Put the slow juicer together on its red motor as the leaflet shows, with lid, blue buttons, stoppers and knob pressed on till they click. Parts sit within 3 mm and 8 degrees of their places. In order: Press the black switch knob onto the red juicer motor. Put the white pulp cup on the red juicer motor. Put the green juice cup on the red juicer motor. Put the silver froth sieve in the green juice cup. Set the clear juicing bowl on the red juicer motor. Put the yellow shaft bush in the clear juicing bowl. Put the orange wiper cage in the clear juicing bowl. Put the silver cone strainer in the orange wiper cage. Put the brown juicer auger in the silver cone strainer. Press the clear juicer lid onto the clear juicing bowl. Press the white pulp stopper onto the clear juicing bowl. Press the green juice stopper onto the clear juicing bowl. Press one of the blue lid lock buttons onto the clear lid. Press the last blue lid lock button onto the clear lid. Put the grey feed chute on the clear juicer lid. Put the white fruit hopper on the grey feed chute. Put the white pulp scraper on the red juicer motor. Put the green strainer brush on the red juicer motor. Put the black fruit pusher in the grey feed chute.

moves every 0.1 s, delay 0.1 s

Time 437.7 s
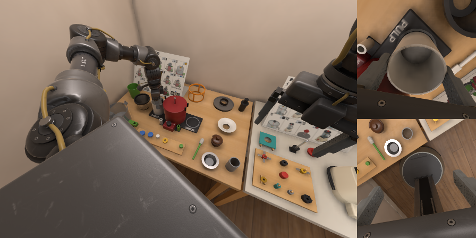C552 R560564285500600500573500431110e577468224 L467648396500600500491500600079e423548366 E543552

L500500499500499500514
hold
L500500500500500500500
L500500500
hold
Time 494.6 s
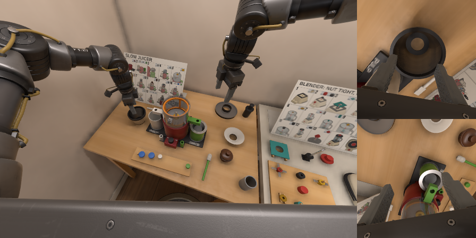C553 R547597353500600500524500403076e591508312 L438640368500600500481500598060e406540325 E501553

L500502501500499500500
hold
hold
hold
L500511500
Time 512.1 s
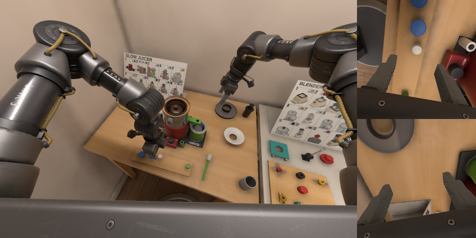C553 R562632381479598504479500402079e595541322 L476643307500600500532500595060e430540329 E501553

R532539516501506503500
R531537515501506502500
R526531513501505502500
R520524511501504501500
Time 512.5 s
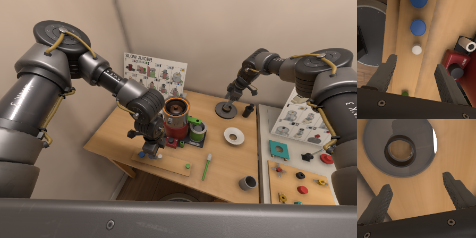C553 R575647387476597506471499404079e594555322 L476643307500600500532500595060e430540329 E501553

R514517507501503501500
R508510505
R504504502501501500500
R501501501
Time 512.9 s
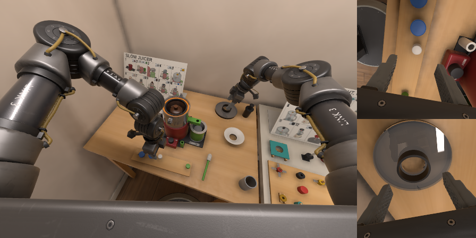C553 R579652389475597508469500405079e591560323 L476643307500600500532500595060e430540329 E501553

hold
hold
R501509500
R502517500
R501521499
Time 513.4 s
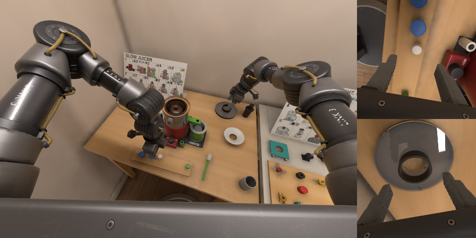C553 R579654389475597508468500405079e590563323 L476643307500600500532500595060e430540329 E501553

R500517500
R500514499
R500511500500500500465
R500508500
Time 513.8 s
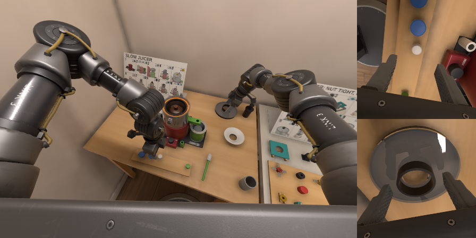C553 R580661389475597508468500405079e587569323 L476643307500600500532500595060e430540329 E501553

R500504500
R501502500
hold
hold
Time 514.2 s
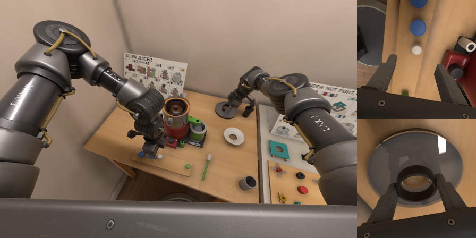C553 R580663389475597508469500405058e586570323 L476643307500600500532500595060e430540329 E501553

hold
R499483499
R497465498
R491450496
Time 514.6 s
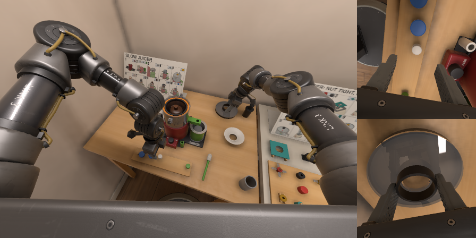C553 R579656389476597508468500405057e591563322 L476643307500600500532500595060e430540329 E501553

R483448491
R475449488
R470453486
R466457484
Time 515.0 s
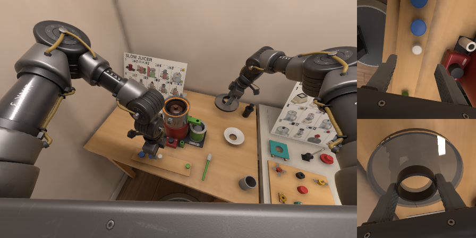C553 R570637385476597509468501405057e600547320 L476643307500600500532500595060e430540329 E501553

R465459483
R464459482
R464459482
R463461482
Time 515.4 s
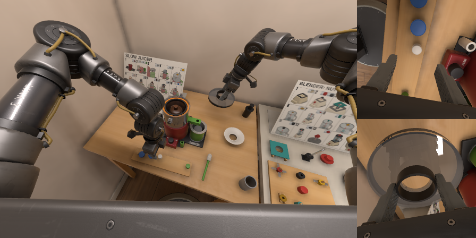C553 R556620378476597509468500405057e601535319 L476643307500600500532500595060e430540329 E501553

R461462481
R459467480
R457470479e485479500
R455476478e480482502
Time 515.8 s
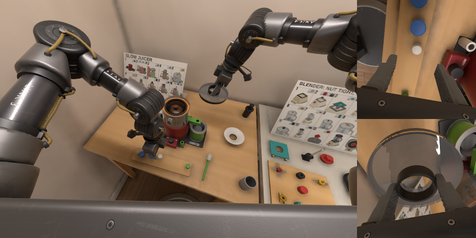C553 R539606370476597508468500405057e597526318 L476643307500600500532500595060e430540329 E501553

R453481477
R451488476
R450492476
R450497475
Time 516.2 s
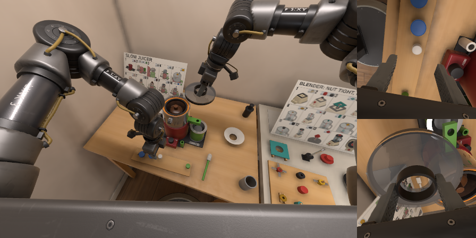C553 R520600360476597508468500405057e587522320 L476643307500600500532500595060e430540329 E501553

R451499476
R454500478
R460500480
R473504486
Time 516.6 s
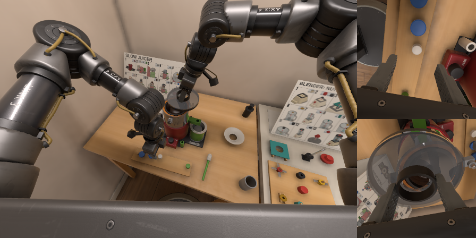C553 R501600351476597508468500405057e574522322 L476643307500600500532500595060e431540329 E501553

R484508492
R494507497
hold
hold
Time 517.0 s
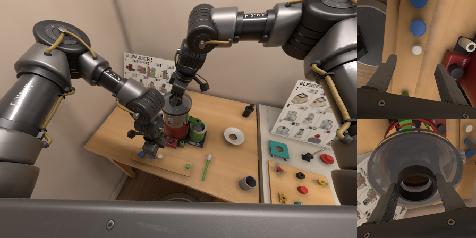C553 R497603349475597508468500405057e570524323 L476643307500600500532500595060e430540329 E501553

hold
hold
R500500500
R500503500
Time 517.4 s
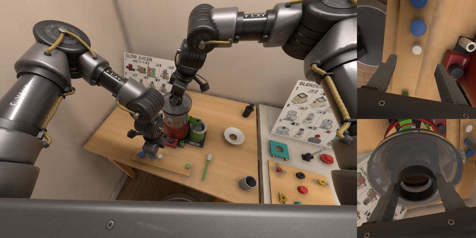C553 R497603349475597508468500405057e571524323 L476643307500600500532500595060e430540329 E501553

R500505500
R499506499
R500505499
R500505499
